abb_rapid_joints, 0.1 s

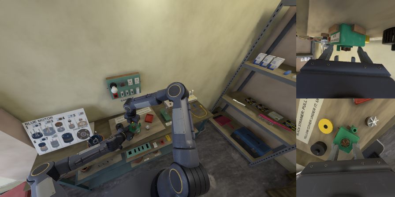R joints 9 55 33 91 -56 60 -82, 505 -98 815, -1 0 -100, -74 -68 0, 43. L joints 37 98 59 110 -163 35 59, 498 -90 781, 55 -70 -45, 79 62 0, 76. Torso joints 476. Base. Camera 48 -32 1497, 68 -29 -67, -39 -92 0
T_ROB_R: MoveAbsJ [9.1,55.3,32.9,90.7,-55.8,60.4,-81.9], vmax, fine, tool0;
T_ROB_R: g_MoveTo 42.6;
T_ROB_L: MoveAbsJ [36.7,97.9,58.6,110.4,-163.5,35.0,58.8], vmax, fine, tool0;
T_ROB_L: g_MoveTo 76.0;
Set_torso [476.3];
Set_base [0.0,0.0,0.0];

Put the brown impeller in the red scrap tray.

T_ROB_R: MoveAbsJ [8.5,55.9,31.5,90.8,-56.3,58.9,-77.9], vmax, fine, tool0;
T_ROB_L: MoveAbsJ [35.7,97.6,57.4,109.4,-162.0,35.8,58.6], vmax, fine, tool0;
Set_torso [475.2];
